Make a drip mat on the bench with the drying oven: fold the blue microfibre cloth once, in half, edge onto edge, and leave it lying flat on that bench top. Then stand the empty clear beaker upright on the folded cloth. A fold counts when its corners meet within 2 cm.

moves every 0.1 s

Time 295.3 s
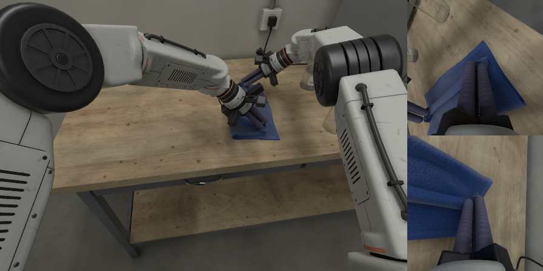C546 R542618437433571523433429523009e564545329 L551618376571571501466535413009e456529302

R500497498 L499497498
R500495498 L499495499
R499494498 L499495499
L499496498
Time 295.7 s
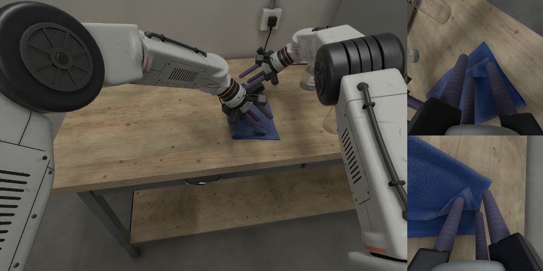C546 R543617437433571523433429523044e564544328 L551617376570571501466535413044e456528302

hold
hold
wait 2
L499499499
R498498499 L498499500
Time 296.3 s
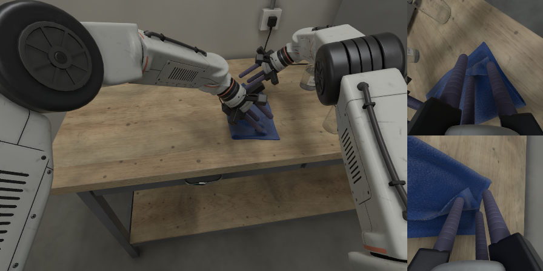C546 R543617437433571523433429523044e564544328 L551617376571571501466535413044e456528302

hold
hold
R499499498 L499499498
hold
hold
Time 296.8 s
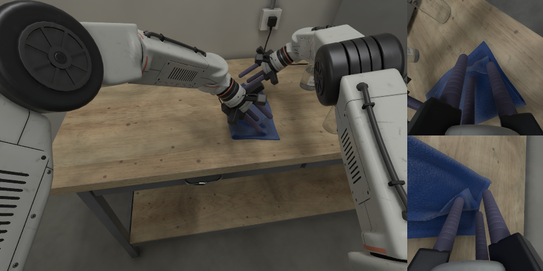C546 R542617437433571523433429523044e564545329 L551617376571571501466535413044e456528302

R500489497 L497490499
R502478495 L494481498
R508469490498501496500 L487473496
R516466485496503493500e494480491 L479470494
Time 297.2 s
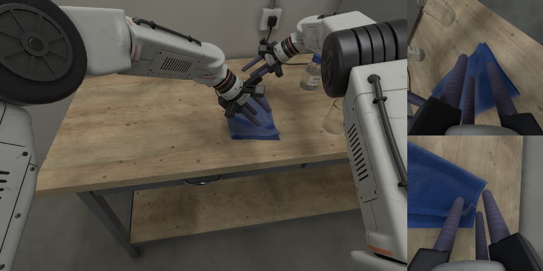C546 R545607434436573523431432525044e564539326 L547608376570571501466535413044e453524299

R524467478495504490500 L469470494
R531471472494505488503 L462473493
R536476469494505488500 L459476493
R538481467494504489513 L458479493
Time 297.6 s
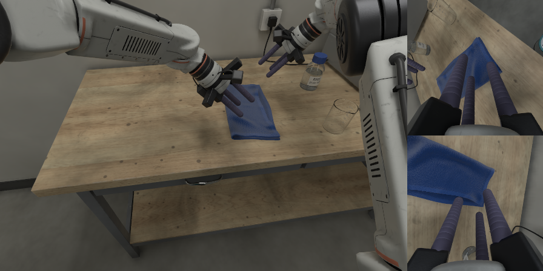C546 R560595423451584521423447536052e560524319 L531597374571571501466535413044e442515294

R541486466494504489500e496483488 L457482493
R542489466494504489514e494486489 L456484492
R541492465494504490500e495488491 L455486492
R541493464494504490515 L454486492
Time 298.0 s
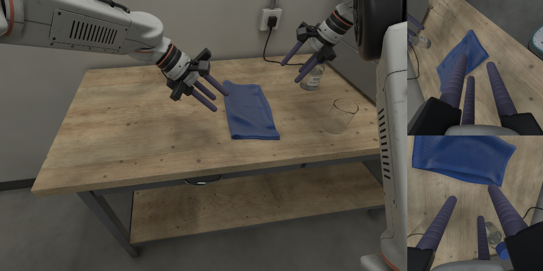C546 R579591408465592516419462545076e557515311 L511590371571571501466535413044e429509287

R542496464494503489500 L455487492
R542498464494504489511 L455489492
R542501464493504489500e492498498 L459491492
R542503465493504488500e489502501 L464492493
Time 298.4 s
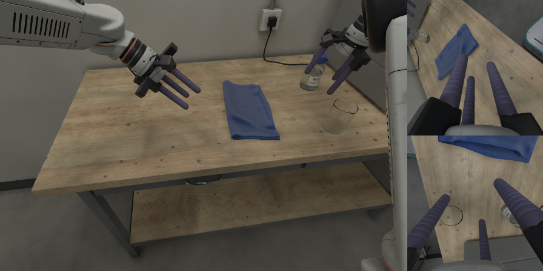C546 R597591393481598509418479553096e555510307 L492586368571571501466535413044e417506281

R537506469493504488500 L471494495
R532507473494504488500 L476496496
R524507480494504490500 L482496496
R516507486495503492500 L487497497
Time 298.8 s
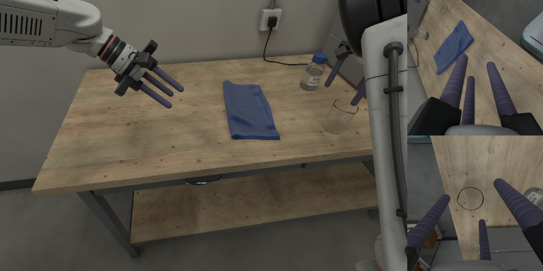C546 R610593383496600502419496559096e550511307 L483584367571571501466535413044e411506277

R510508490497502495500 L493498498
R507509493
R504505496500500499500
R501501498
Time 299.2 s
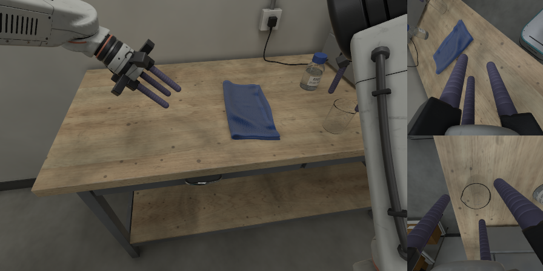C546 R613597381500600500420500560096e549512308 L482584366570571501466535413044e410506276

hold
hold
hold
hold
R500499500
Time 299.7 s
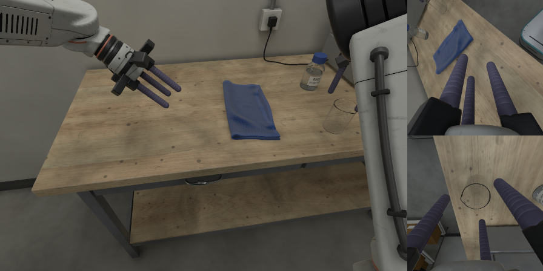C546 R613597381500600500420500560096e549512308 L482584366570571501466535413044e410506276

hold
L500500499
hold
L500499499
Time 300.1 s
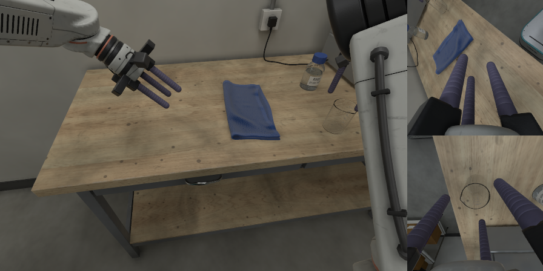C546 R613597381500600500420500560096e549513309 L482584367570571501466535413044e410506276

R500500499
R502505499
R504512500e502509508
R504520500e501512510
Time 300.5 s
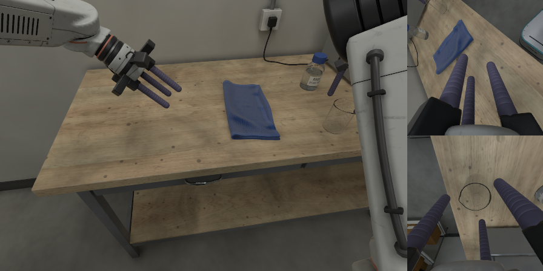C546 R614601382500600500420500560096e549514310 L482584367570571501466535413044e411506277

R502525499e500512510
R500524499e499511509
R499521498e499510508
R499515498
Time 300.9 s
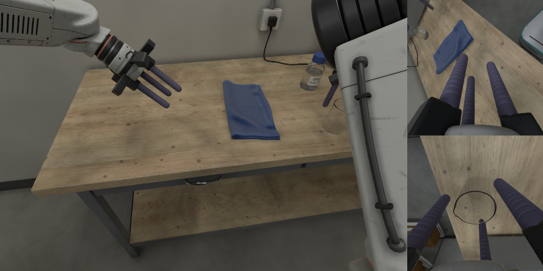C546 R614611381500600500420500560096e549518313 L482584367570571501466535413044e411506276

R499510499
R500504499
R500500499
hold
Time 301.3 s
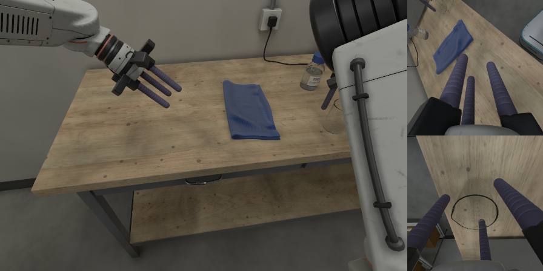C546 R614613381500600500420500560096e549519314 L482584367570571501466535413044e411506276

R499499499501500500468
hold
hold
hold
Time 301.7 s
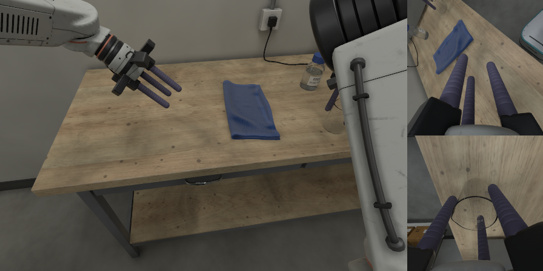C546 R614613382500600501420500560069e549519314 L482584367570571501466535413044e411506276

hold
hold
R500497498
R500495498500500500494
R500490499
